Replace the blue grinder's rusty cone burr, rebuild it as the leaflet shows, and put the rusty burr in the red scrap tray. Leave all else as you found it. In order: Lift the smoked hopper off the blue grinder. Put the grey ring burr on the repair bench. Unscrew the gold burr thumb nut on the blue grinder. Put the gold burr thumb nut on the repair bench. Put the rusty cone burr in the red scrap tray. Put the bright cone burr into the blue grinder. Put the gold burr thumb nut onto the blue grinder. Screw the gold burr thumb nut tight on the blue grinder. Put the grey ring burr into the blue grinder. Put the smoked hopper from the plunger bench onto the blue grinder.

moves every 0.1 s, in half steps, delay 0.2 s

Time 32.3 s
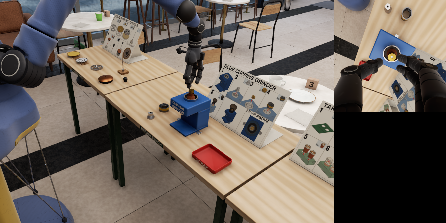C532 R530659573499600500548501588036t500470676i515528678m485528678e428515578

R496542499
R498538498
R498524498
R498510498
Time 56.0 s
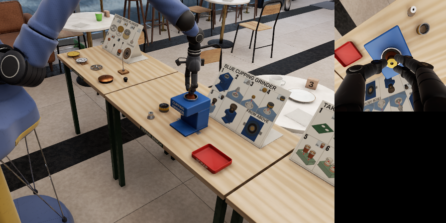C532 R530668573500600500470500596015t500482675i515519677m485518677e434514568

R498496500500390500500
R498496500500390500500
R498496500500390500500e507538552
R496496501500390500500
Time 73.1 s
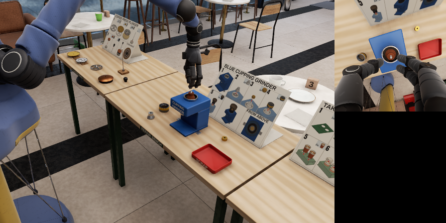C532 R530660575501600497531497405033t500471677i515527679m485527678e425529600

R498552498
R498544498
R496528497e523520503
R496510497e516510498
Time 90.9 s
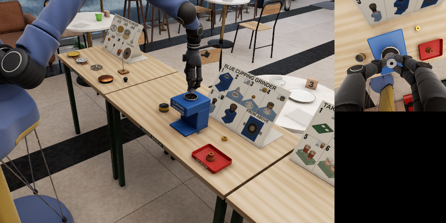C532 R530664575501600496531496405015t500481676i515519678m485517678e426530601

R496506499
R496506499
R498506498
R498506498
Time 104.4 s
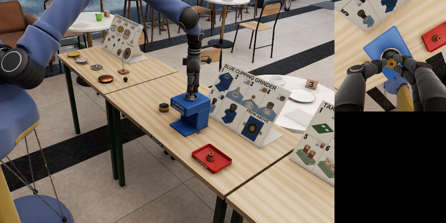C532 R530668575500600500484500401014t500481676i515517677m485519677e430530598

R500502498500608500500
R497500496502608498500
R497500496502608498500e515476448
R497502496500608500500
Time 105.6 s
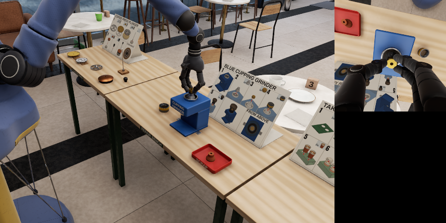C532 R530668573500600500446500584014t500482676i515517677m485519677e436512561

R498500498500614498500e528498436
R498500498500614498500
R498500498500596500500t500511496i500492498m500491497
R500500498500550500500t500502500i500499500m500498500e516510486
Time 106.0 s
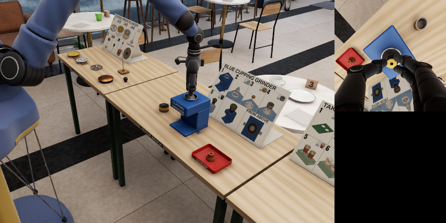C532 R530668573500600500526500597014t500482676i515517677m485519677e439510548

R500502498500498498500t500499500i500501500m500501500e503510534
R502502498500448498500t500498500i500503500m500503500e494514563
R502500498498414500500t500497499i500504500m500504500
R502500498498396500500m500504500
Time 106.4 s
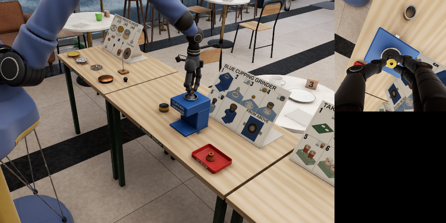C532 R530669573500600500531500595018t500479676i515519678m485520677e438510551

R500496498500390500500m500502500
R498494498500390500500e500522559
R498494498500390500500m500499500
R500498500500390500500
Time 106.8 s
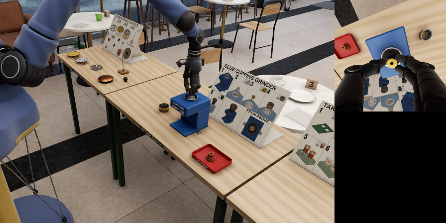C532 R531669573500600500454500589024t500477676i515523678m485523677e435513565

R500498502500388500500t500499500i500501499e504534560
R498498502500390500500i500501500
R498496502500390500500e505536554
R496496503500392500500m500501500
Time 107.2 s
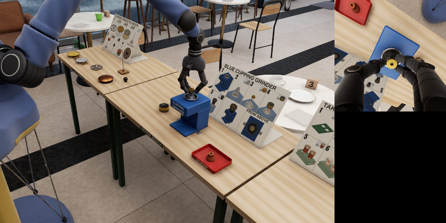C532 R531669574500600500404500526024t500476676i515523677m485522677e433518579

R496496503500392500500t500499500e507538552
R496498501500394500500t500499501m500502501
R496498501500394500500t500498501i500501500e508540545
R494498501500396500500
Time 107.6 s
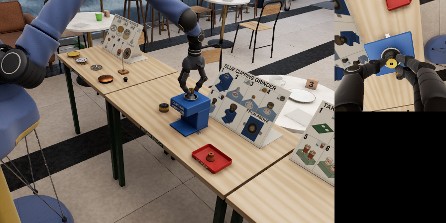C532 R531669574500600500414500450025t500476676i515524678m485523677e431525591

R494498501500394500500
R496498499500400500500e510538533
R496496499500410500500e510522515
R494496499500412500500
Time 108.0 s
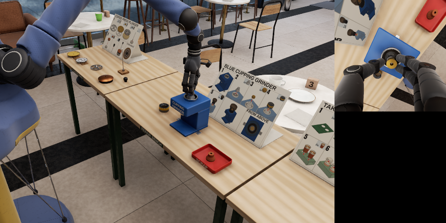C532 R530669575500600500472500404028t500474676i515524678m485524678e430533600

R494496497500406500500e510536527
R494498499500398500500
R496498499500398500500e514542528
R496498499498400500500
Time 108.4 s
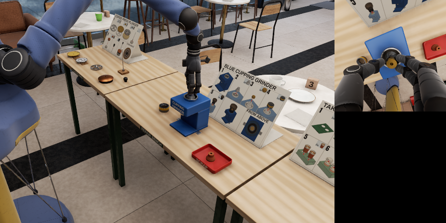C532 R530669575500600500541500409028t500474676i515525678m485524678e430538606

R496496497498400500500e514542526
R496496497500400500500
R497496494500398502500
R497498494500400502500e517542518
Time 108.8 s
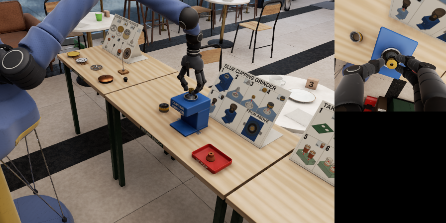C532 R529669574500600500592500461028t500474676i515525678m485524678e430546613

R497498496500416500500t500505500i500492500m500495500
R497498496500444500500i500490500
R496496497500472500500t500505500i500496500m500495500
R496496497500490500500t500505500i500495500m500498500
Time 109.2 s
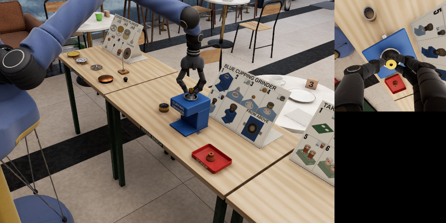C532 R530669574500600500598500519021t500477677i515519678m485522678e431553617

Rt500504499i500497499m500497499
Rt500509496i500491497m500491497
Rt500512494i500488495m500488495
R498498500500522500500m500489496
R498496500500560500500t500512495i500488495m500489496e509480479
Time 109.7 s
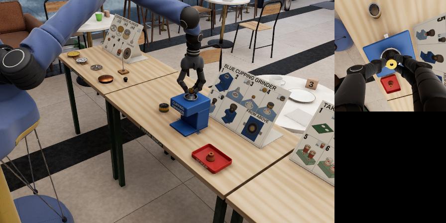C532 R529669574500600500597500524016t500480676i515518678m485520678e431553618

R496494501502588500500t500513495i500488496
R496496501502600500500t500515495i500487496m500488496e506466471
R498496500500604500500t500517493i500485495m500486495
R498494502500604500500t500518493i500484494m500485495e508468469
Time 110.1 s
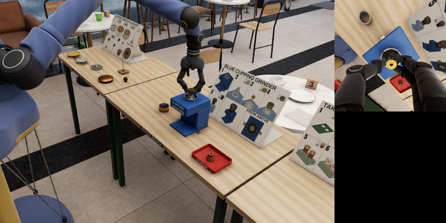C532 R529669574500600500597500477015t500481676i515517678m485519678e430547613

R498496500500604498500
R498496500500604498500e507466463
R500494500500602500500
R500494500500602500500
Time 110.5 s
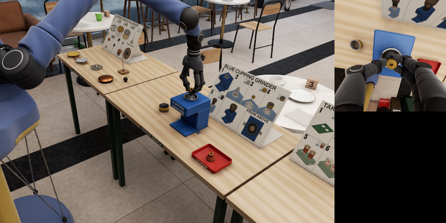C532 R530669575500600500554500416014t500481676i515517678m485518678e430539607

R500496498500602500500e513470458
R500496498500604498500
R500494498500604498500
R500494498500606498500e515470450
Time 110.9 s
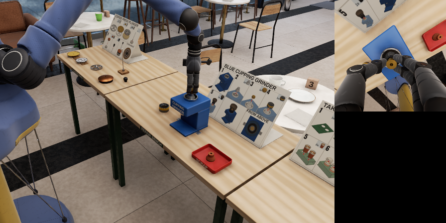C532 R530669575499600500481500402014t500481676i515517678m485518678e431531598

R500496498502608500500
R499494496502608498500
R499494496500608498500
R498496498500606500500e517478443
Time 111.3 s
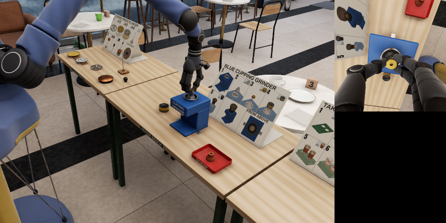C532 R531669574499600500417500445014t500481676i515517678m485518678e432523587

R497494496500608500500
R497494496500608498500
R497494496500608498500e520480441
R497494496502606498500
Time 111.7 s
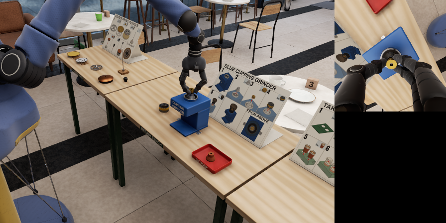C532 R531669574499600500402499521014t500481676i515517678m485518678e433517576

R497494496502608498500
R497494496500608500500
R498494498500608500500e524494438
R497496496500606498500
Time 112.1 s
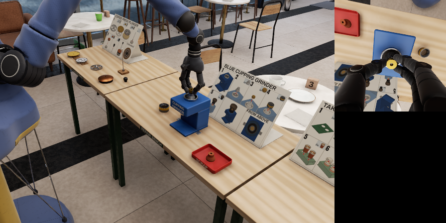C532 R530669573500600500447500585014t500481676i515517678m485519678e436512563

R497494496500608498500
R498494498500608500500t500517493i500485494m500486495
R498494498500580500500t500508497i500493498m500493498
Rt500500499i500501500m500501500
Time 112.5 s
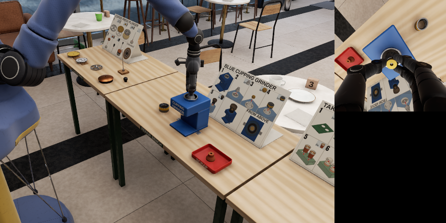C532 R530670573500600500523500597014t500481676i515517678m485518678e439510550

R499494496500480498500t500498500i500502500m500502500e499512540
R502496498500434498500t500497500i500502500m500503500
R502496500498408500500t500496500i500503499m500503499
R502496498500396500500t500495500i500504499m500504500
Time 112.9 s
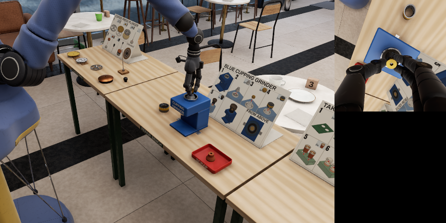C532 R530669573500600500535500594019t500479676i515520679m485520678e437511555

R499498496500392500500i500504499
R500496498500390500500t500498500
R498496500500390500500i500501500
R498496502500390500500e503532556
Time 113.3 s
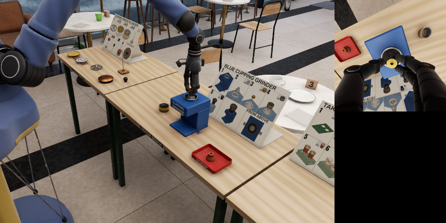C532 R531669573500600500459500591028t500474676i515524678m485524678e434514569

R498498502500388500500
R500496502500390500500
R498498500500390500500e507538554
R496498503500392500500
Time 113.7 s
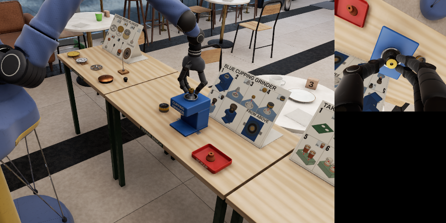C532 R531669574500600500405500533028t500474676i515525678m485524678e432520582

R496498501500394500500e506538548
R496496501500394500500
R496496501500396500500
R494498501500404500500e509538537
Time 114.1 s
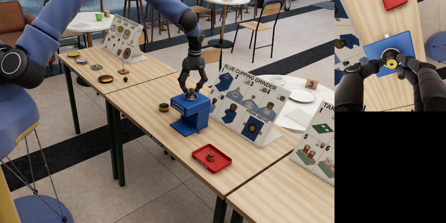C532 R531669574500600500411500455028t500474676i515525678m485524678e431527593

R496498501500412500500e509530525
R496496499500410500500e510524517
R494496499500402500500
R494496501500398500500e510538533
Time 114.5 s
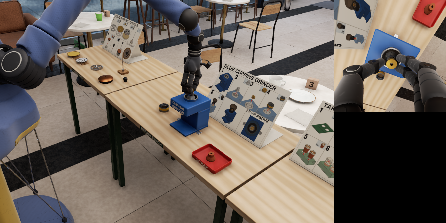C532 R531669575500600500461500408028t500474676i515525678m485524678e430533600

R494498501500396500500
R496498499500396500500e512544531
R496498497500398500500
R495496495500400500500e511542525
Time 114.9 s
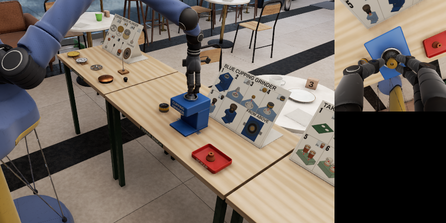C532 R530669575500600500535500406028t500474676i515525678m485524678e430540608

R494496497500398500500
R496496497500400500500e515542522
R497496494498400500500
R497498494498400500500t500501500i500499500m500498500e517540518
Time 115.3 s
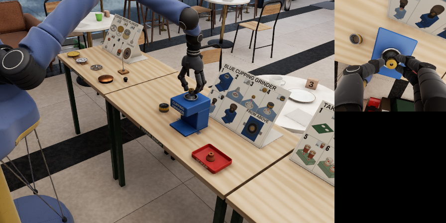C532 R529669574500600500590500455028t500474676i515525678m485524678e430548615

R496498497500422502500t500509500i500491500m500495500
R497496496500450502500t500510500i500490500
R497496496500476500500t500504500i500496500m500495500
Rm500498500
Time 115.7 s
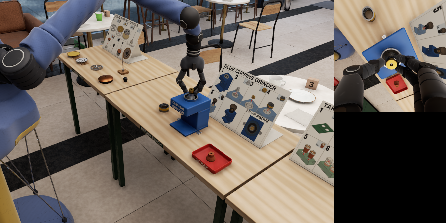C532 R529669574500600500599500517021t500478676i515521678m485522678e431554618

Rt500508497i500494498m500493498
R498498498500500500500t500515494i500488496m500488496
Rt500513495i500489496m500489496
R498496500500528500500t500513495i500489496m500489496
R498496500500568500500e506480481
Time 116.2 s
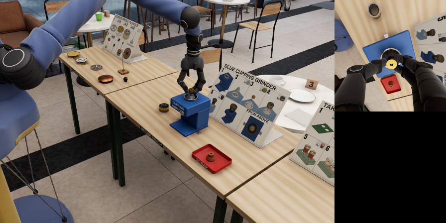C532 R529669574500600500597500524015t500481676i515519678m485519678e431555618

R496496503502594500500t500514494i500489496m500489496
R498496500502602498500t500516494i500488496m500488496e504466471
R498496502500602500500t500519492i500486495m500485495
R498496502500604500500
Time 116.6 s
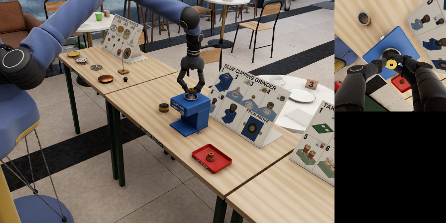C532 R529669574500600500596500473015t500481676i515518678m485519678e430548614

R500496500500604500500m500485494e508468469
R500496500500602498500
R500496500500602498500e509468462
R500494500500604500500
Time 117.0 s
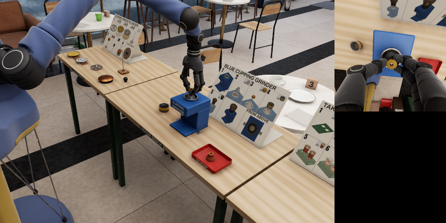C532 R530669575499600500551500414014t500482676i515518678m485519678e430540608

R500496498502602500500
R500496498500604498500e513470458
R500494498500606498500
R499494496500608498500
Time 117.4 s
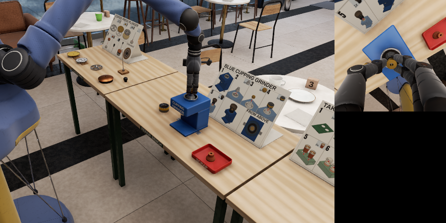C532 R530670575499600500478500403014t500482676i515518678m485519678e431532599

R499496496500608500500e515472450
R499496496502608500500
R497494496502606498500
R497494496500608498500e515476448
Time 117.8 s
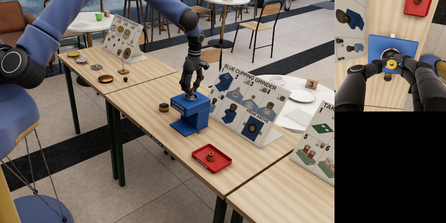C532 R531670574499600500415499448014t500482676i515518678m485519678e432524589

R497496496500608500500
R497494496500608500500
R497494496500608498500e517482443
R496494497500608498500
